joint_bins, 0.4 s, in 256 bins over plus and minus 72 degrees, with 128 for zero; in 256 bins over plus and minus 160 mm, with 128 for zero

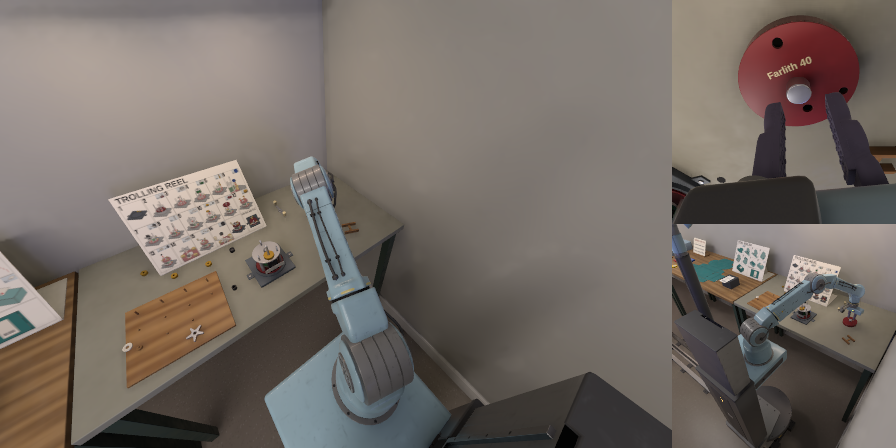R joints 15 65 -18 56 -2 72 -43, 688 -264 853, -1 0 -100, -16 -99 0, 29. Torso joints 522. Base. Camera 5 135 1513, 57 -44 -70, -61 -79 0

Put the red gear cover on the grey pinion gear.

129 130 129 129 130 125 129 103 128 128 128 128
